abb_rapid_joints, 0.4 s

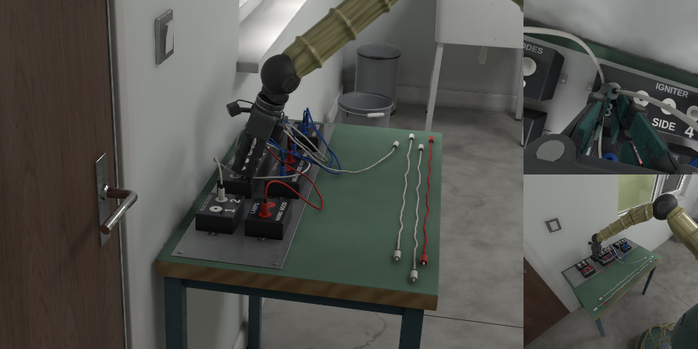R joints 126 4 18 76 -38 -38 41, 969 -128 71, 32 -6 -95, -15 -99 1, 12. Torso joints 512. Camera 845 1581 802, 5 -91 -40, -100 -6 2
MoveAbsJ [125.5,4.0,18.2,76.4,-38.0,-37.7,41.3], vmax, fine, tool0;
g_MoveTo 11.5;
Set_torso [511.7];

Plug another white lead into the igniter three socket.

MoveAbsJ [125.4,4.1,18.3,76.3,-37.9,-37.8,41.1], vmax, fine, tool0;
g_MoveTo 27.7;
